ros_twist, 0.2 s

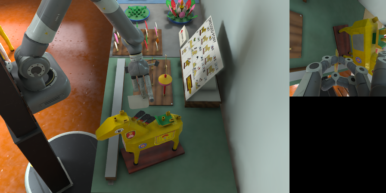R 453 -229 224, -14 -51 -85, -42 -75 52, 0, tips 0 -10 174, 30 121 160, 0 9 176, -30 -25 119. Base. Camera -23 -949 1266, 35 52 -78, 82 -57 -1

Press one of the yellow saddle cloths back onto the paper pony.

twist: {linear: {x: 0.046, y: -0.099, z: -0.024}, angular: {x: -0.47, y: 0.34, z: 0.35}}
gripper: {position: 0.000}
thumb: {thumb_x: 0.000, thumb_y: 0.000, thumb_z: 0.000}
index: {index_x: 0.000, index_y: 0.000, index_z: 0.000}
middle: {middle_x: 0.000, middle_y: 0.000, middle_z: 0.000}
ring: {ring_x: 0.000, ring_y: 0.000, ring_z: 0.000}
cmd_vel: {linear: {x: 0.000, y: 0.000}, angular: {z: 0.00}}
